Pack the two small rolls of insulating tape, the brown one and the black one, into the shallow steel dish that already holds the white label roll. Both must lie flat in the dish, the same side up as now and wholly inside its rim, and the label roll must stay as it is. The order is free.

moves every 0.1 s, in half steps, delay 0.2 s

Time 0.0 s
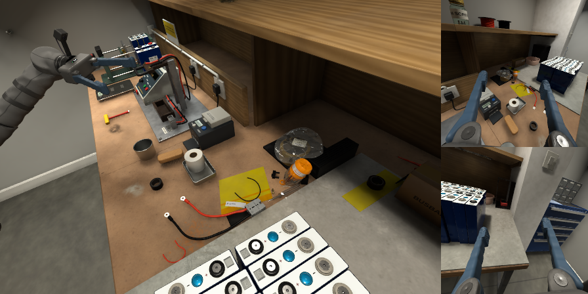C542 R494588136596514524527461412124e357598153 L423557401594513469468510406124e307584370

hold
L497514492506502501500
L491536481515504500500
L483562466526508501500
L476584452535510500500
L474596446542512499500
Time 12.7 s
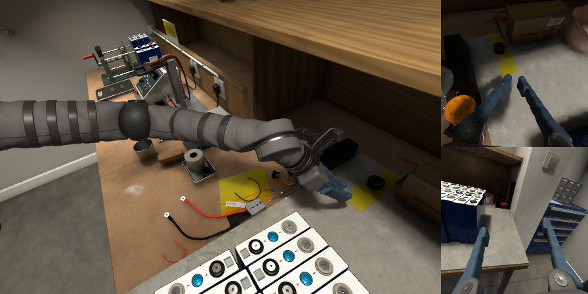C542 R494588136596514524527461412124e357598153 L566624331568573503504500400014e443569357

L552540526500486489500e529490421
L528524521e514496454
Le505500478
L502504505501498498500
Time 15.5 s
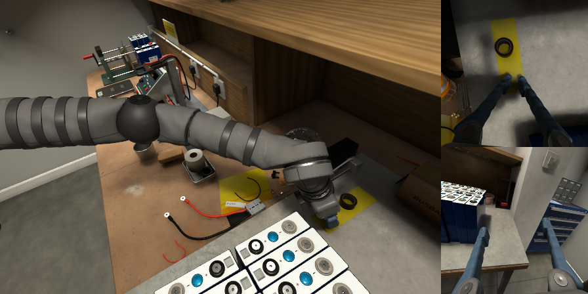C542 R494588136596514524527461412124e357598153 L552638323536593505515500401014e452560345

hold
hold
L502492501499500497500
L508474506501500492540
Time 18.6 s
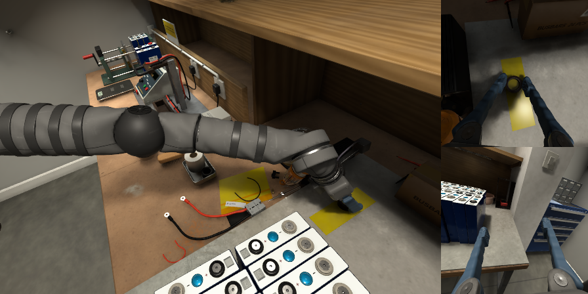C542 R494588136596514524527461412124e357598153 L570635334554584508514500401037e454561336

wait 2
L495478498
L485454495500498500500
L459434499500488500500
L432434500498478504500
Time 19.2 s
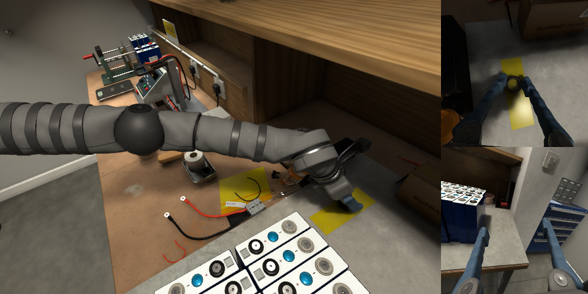C542 R494588136596514524527461412124e357598153 L569631333554584508515500401036e453560340

L406438504498466505500
L389444507497460507500
L378452513499456508500e473436580
L373460519499454508500e474432567
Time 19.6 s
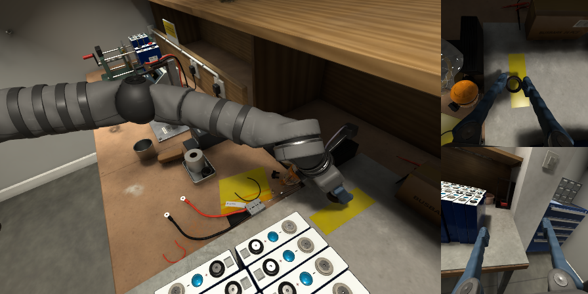C542 R494588136596514524527461412124e357598153 L555620334551584517532500405036e448552360

L376470527500454509500e478426554
L380480533500456509500e478436545
L388490539502456510500
L393496542504454511500e486454522
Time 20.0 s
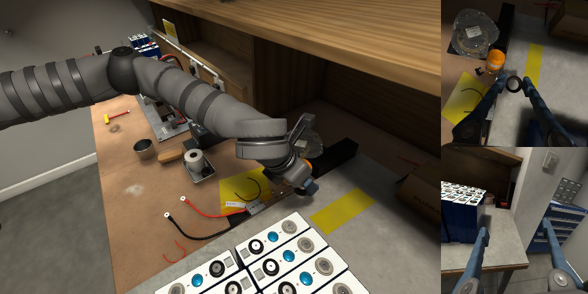C542 R494588136596514524527461412124e357598153 L533614337542586529556501417036e443540371

L398502546506454511500e489454515
L399504549507454510500e489460515
L398508555507454510500
L397512559507454510500
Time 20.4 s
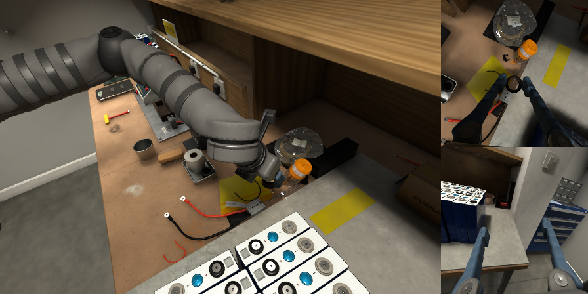C542 R494588136596514524527461412124e357598153 L515614345529587541576506435036e440533375

L395514558507454510500
L394516560507452510500
L394516560507452508500
L394516560507454510500
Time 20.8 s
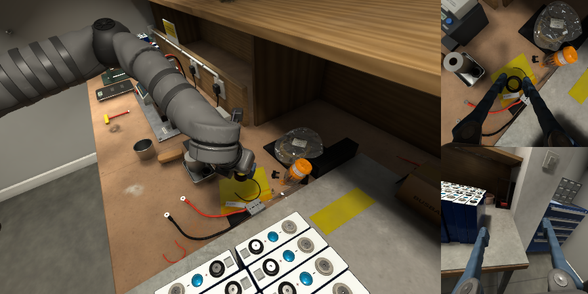C542 R494588136596514524527461412124e357598153 L496616355512586550590511458036e435531381

L396518556507454510500
L397524552507454510500
L402536546507456508500
L408546539506458507500
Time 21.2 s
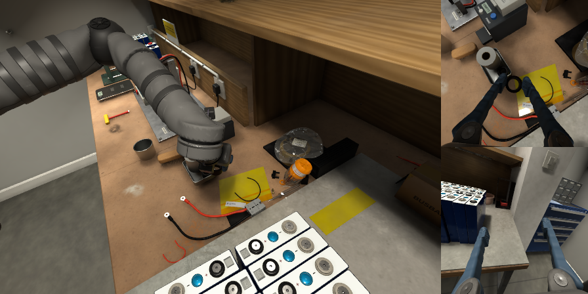C542 R494588136596514524527461412124e357598153 L478619365494584554597517485036e429532387

L425546530504464506500
L445540519503472503500
L469526510501484503500
L485512504502492501500
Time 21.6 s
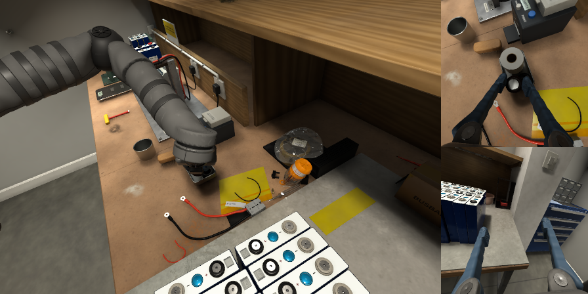C542 R494588136596514524527461412124e357598153 L463627371479582553598520508036e425537391

hold
hold
hold
L500510504497502501500
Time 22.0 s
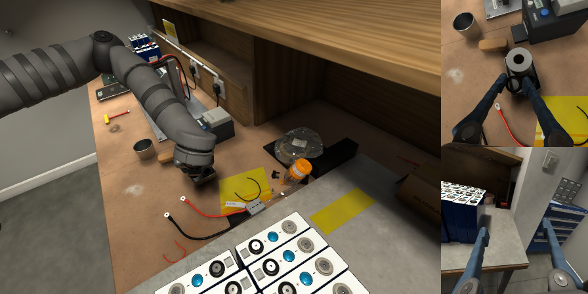C542 R494588136596514524527461412124e357598153 L461628371476582553597521512036e425539391

L502520510
L503520512
L507512514
L508504512499500497500
L508502512500500496500
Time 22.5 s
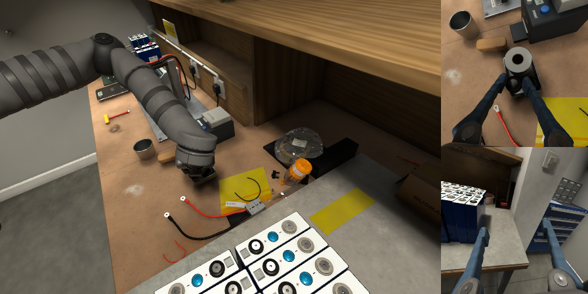C542 R494588136596514524527461412124e357598153 L462631373476582552597521511036e424540391

L504502506500500491500
L501502503502500486500
L498504499503500479500e480496515
L496504500503500475500e480490515
